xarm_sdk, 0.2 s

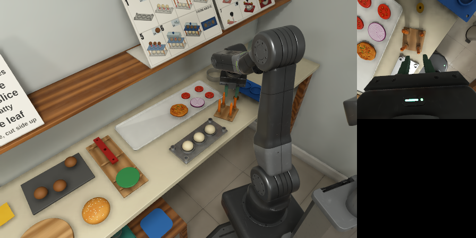R 522 -77 160, 11 -6 -99, -52 -85 -1, 34. Base. Camera -302 415 935, 69 -19 -70, -32 -95 -5
arm.set_servo_cartesian([522.4, -77.3, 160.0, -179.7, -7.4, -31.7])
arm.set_gripper_position(261)
base.move(0.0, 0.0, 0.0)

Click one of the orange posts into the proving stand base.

arm.set_servo_cartesian([515.9, -82.5, 149.2, -180.0, -5.4, -30.2])
base.move(-0.1, 0.0, 0.0)
